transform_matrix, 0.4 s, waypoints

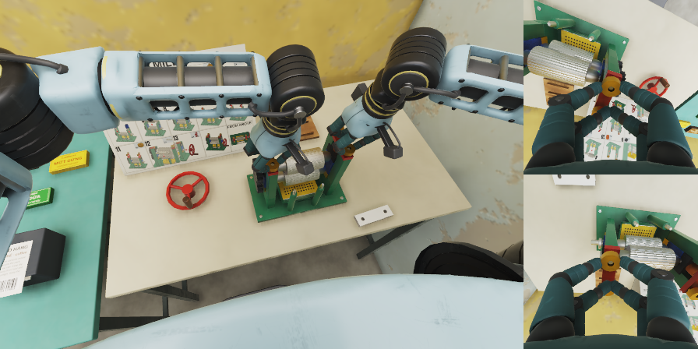R 394 -271 227, 21 3 -98, -10 99 0, 19, tips 17 -18 130, 19 18 131, -19 5 126, -19 -5 126. L 393 -98 227, 20 7 -98, -32 95 0, 19, tips 20 18 130, 19 -17 131, -19 -5 126, -19 4 126. Base. Camera 118 -18 652, 48 -11 -87, -23 -97 0
right matrix: -0.973 -0.105 0.206 0.394 -0.102 0.994 0.026 -0.271 -0.208 0.005 -0.978 0.227; gripper: 0.019; thumb: 0.017 -0.018 0.130; index: 0.019 0.018 0.131; middle: -0.019 0.005 0.126; ring: -0.019 -0.005 0.126
left matrix: -0.927 -0.320 0.196 0.393 -0.312 0.947 0.070 -0.098 -0.208 0.004 -0.978 0.227; gripper: 0.019; thumb: 0.020 0.018 0.130; index: 0.019 -0.017 0.131; middle: -0.019 -0.005 0.126; ring: -0.019 0.004 0.126
base: 0.000 0.000 0.000

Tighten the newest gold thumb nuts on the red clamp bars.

right matrix: -0.974 -0.105 0.203 0.393 -0.103 0.994 0.019 -0.271 -0.204 -0.003 -0.979 0.228; gripper: 0.002; thumb: 0.017 -0.019 0.130; index: 0.019 0.017 0.131; middle: -0.019 0.006 0.126; ring: -0.019 -0.004 0.126
left matrix: -0.928 -0.318 0.194 0.394 -0.310 0.948 0.071 -0.098 -0.207 0.006 -0.978 0.227; gripper: 0.002; thumb: 0.020 0.019 0.130; index: 0.019 -0.018 0.131; middle: -0.019 -0.006 0.126; ring: -0.019 0.003 0.126
